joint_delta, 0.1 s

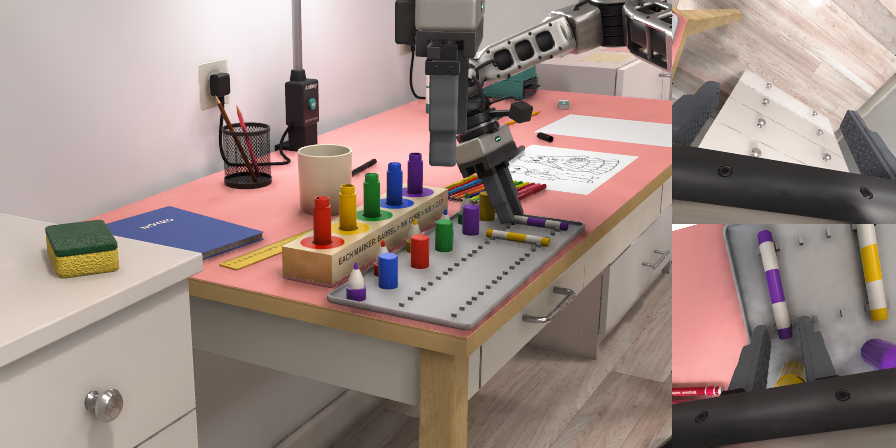R joints 112 64 -124 106 -64 88 -126, 335 -298 771, -40 14 -91, 33 94 0, 26. L joints -15 130 34 98 131 -97 28, 376 322 1022, 0 0 -100, 0 100 0, 110. Torso joints 241. Base. Camera 306 1178 1212, 18 -94 -30, -98 -19 -1

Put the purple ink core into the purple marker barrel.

R500500500500500500500481 B500500500
